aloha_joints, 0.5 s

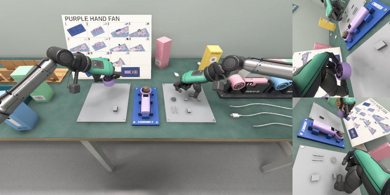R joints 101 57 -107 96 109 -38 -33, 548 -172 31, 3 3 -100, 51 86 4, 18, tips 17 24 107, 17 70 108, 6 44 74, -9 40 66, -22 39 60. L joints 51 44 -37 97 68 -61 -52, 604 171 69, 45 9 -89, -26 97 -3, 28, tips 16 -18 107, 16 -76 107, 7 -45 63, -10 -42 56, -22 -41 51. Torso joints 211. Base. Head 0 39. Camera 156 0 451, 66 0 -75, 0 -100 0
[0.890, 0.768, -0.652, 1.700, 1.188, -1.066, -0.910, 0.29, 0.016, -0.018, 0.107, 0.016, -0.076, 0.107, 0.007, -0.045, 0.063, -0.010, -0.042, 0.056, -0.022, -0.041, 0.051, 1.754, 0.995, -1.875, 1.676, 1.909, -0.659, -0.571, 0.19, 0.017, 0.024, 0.107, 0.017, 0.070, 0.108, 0.006, 0.044, 0.074, -0.009, 0.040, 0.066, -0.022, 0.039, 0.060, 0.211, 0.000, 0.000, 0.000, 0.001, 0.680]

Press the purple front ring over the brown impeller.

[0.946, 0.555, -0.788, 1.756, 0.895, -1.109, -0.604, 0.13, 0.017, -0.031, 0.103, 0.018, -0.064, 0.103, 0.007, -0.045, 0.063, -0.010, -0.043, 0.056, -0.021, -0.041, 0.052, 1.754, 0.995, -1.875, 1.676, 1.910, -0.659, -0.572, 0.19, 0.017, 0.024, 0.107, 0.017, 0.069, 0.107, 0.006, 0.044, 0.075, -0.009, 0.040, 0.066, -0.021, 0.039, 0.060, 0.211, 0.000, 0.000, 0.000, 0.001, 0.680]
